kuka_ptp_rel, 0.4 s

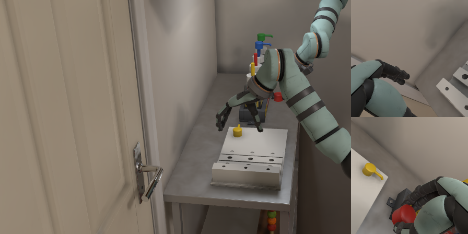R joints 83 44 -96 110 60 -83 128, 481 -85 113, 5 1 -100, 100 -4 5, 20, tips 12 24 104, 20 56 105, 5 56 105. L joints 28 27 2 115 66 -128 64, 491 293 190, 0 1 -100, -100 -9 0, 81, tips 13 10 103, 18 -89 104, 3 -89 105. Torso joints 337. Base. Camera 121 1466 828, 38 -81 -44, -92 -39 -7

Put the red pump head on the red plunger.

R: PTP_REL {A1 4.28, A2 2.87, A3 0.38, A4 -1.37, A5 12.54, A6 -9.28, A7 11.23}
R: GRIP(4.7)
R: SET_thumb({thumb_x -1.7, thumb_y 0.5, thumb_z -0.3})
L: PTP_REL {A1 -0.36, A2 -0.04, A3 -0.20, A4 -0.20, A5 -0.62, A6 0.82, A7 -0.50}
SET_torso({t1 2.6})
